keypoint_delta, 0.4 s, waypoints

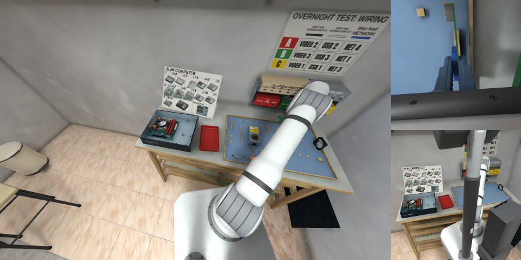R 619 604 608, 0 100 0, 19 0 98, 8. Base. Camera 1536, 0 76 64, 100 0 0

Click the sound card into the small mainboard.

R453460494502501508499500493 B500500500
